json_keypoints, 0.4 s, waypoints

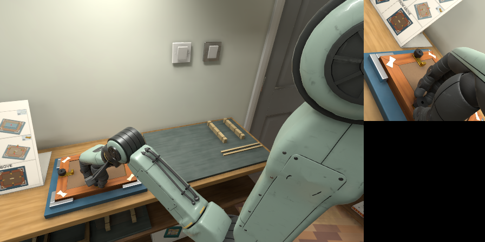R 527 228 67, 12 5 -99, 92 37 13, 13, tips 18 36 148, 31 69 149, 8 69 150, -13 49 70. Base. Camera 6 258 588, 71 -48 -52, -53 -85 5
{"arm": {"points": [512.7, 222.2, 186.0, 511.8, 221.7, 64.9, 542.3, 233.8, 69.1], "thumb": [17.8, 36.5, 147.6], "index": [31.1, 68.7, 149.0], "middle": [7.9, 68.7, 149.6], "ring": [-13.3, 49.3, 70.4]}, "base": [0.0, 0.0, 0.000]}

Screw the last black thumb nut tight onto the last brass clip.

{"arm": {"points": [512.9, 224.4, 187.1, 518.1, 225.6, 66.7, 537.8, 230.7, 69.4], "thumb": [22.1, 60.3, 139.5], "index": [28.1, 56.4, 144.2], "middle": [7.1, 54.9, 143.1], "ring": [-13.3, 51.3, 67.3]}, "base": [0.1, 0.0, 0.000]}
